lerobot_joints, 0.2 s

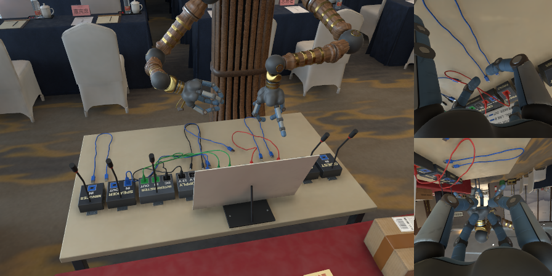R joints 96 42 -89 107 107 -86 -113, 530 -293 224, 10 90 -42, -59 40 70, 38, tips 0 -29 179, 28 0 178, 0 29 179, -29 0 179. L joints 19 70 -96 99 69 -88 -1, 592 -62 134, 0 1 -100, -14 99 1, 24, tips 0 21 162, 140 0 163, 0 -22 163, -146 0 158. Torso joints 384. Base. Camera 1772 -589 965, -79 15 -60, 19 98 0
{"right_j1.pos": 96.3, "right_j2.pos": 42.3, "right_j3.pos": -88.6, "right_j4.pos": 106.7, "right_j5.pos": 106.7, "right_j6.pos": -86.3, "right_j7.pos": -112.7, "right_grip.pos": 19, "right_thumb_x.pos": 0.0, "right_thumb_y.pos": -28.7, "right_thumb_z.pos": 179.0, "right_index_x.pos": 28.4, "right_index_y.pos": 0.5, "right_index_z.pos": 178.5, "right_middle_x.pos": 0.2, "right_middle_y.pos": 28.8, "right_middle_z.pos": 179.0, "right_ring_x.pos": -28.5, "right_ring_y.pos": 0.4, "right_ring_z.pos": 179.1, "left_j1.pos": 19.2, "left_j2.pos": 69.7, "left_j3.pos": -96.2, "left_j4.pos": 98.9, "left_j5.pos": 69.0, "left_j6.pos": -87.6, "left_j7.pos": -0.9, "left_grip.pos": 12, "left_thumb_x.pos": 0.0, "left_thumb_y.pos": 21.2, "left_thumb_z.pos": 162.5, "left_index_x.pos": 140.1, "left_index_y.pos": 0.0, "left_index_z.pos": 162.7, "left_middle_x.pos": 0.3, "left_middle_y.pos": -22.1, "left_middle_z.pos": 162.9, "left_ring_x.pos": -145.7, "left_ring_y.pos": 0.1, "left_ring_z.pos": 157.9, "t1.pos": 384.1, "forward.pos": 0.0, "left.pos": 0.0, "turn_left.pos": 0.0}

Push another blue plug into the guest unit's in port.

{"right_j1.pos": 96.4, "right_j2.pos": 42.2, "right_j3.pos": -88.7, "right_j4.pos": 106.7, "right_j5.pos": 106.7, "right_j6.pos": -86.3, "right_j7.pos": -112.8, "right_grip.pos": 19, "right_thumb_x.pos": 0.0, "right_thumb_y.pos": -28.6, "right_thumb_z.pos": 179.0, "right_index_x.pos": 28.5, "right_index_y.pos": 0.4, "right_index_z.pos": 178.5, "right_middle_x.pos": 0.2, "right_middle_y.pos": 28.7, "right_middle_z.pos": 179.0, "right_ring_x.pos": -28.4, "right_ring_y.pos": 0.4, "right_ring_z.pos": 179.1, "left_j1.pos": 18.7, "left_j2.pos": 67.9, "left_j3.pos": -98.1, "left_j4.pos": 94.2, "left_j5.pos": 67.0, "left_j6.pos": -84.2, "left_j7.pos": -3.8, "left_grip.pos": 12, "left_thumb_x.pos": 0.0, "left_thumb_y.pos": 21.3, "left_thumb_z.pos": 162.5, "left_index_x.pos": 145.7, "left_index_y.pos": 0.0, "left_index_z.pos": 157.0, "left_middle_x.pos": -0.2, "left_middle_y.pos": -22.7, "left_middle_z.pos": 163.2, "left_ring_x.pos": -145.7, "left_ring_y.pos": 0.1, "left_ring_z.pos": 158.0, "t1.pos": 384.9, "forward.pos": 0.1, "left.pos": -0.1, "turn_left.pos": 0.0}
